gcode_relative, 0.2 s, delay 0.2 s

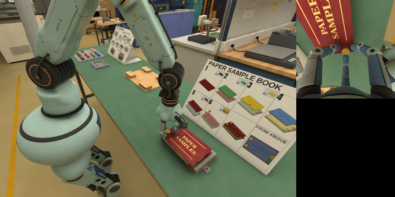R 324 -289 65, 1 0 -100, -83 55 -1, 31, tips 0 -24 147, 20 12 146, -20 12 147. Base. Camera 66 -624 527, 37 73 -58, 88 -47 -2

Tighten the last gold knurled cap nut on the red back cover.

G91 G1 X0.0 Y0.1 Z1.0 A0.0 B0.0 C24.4 S31.2
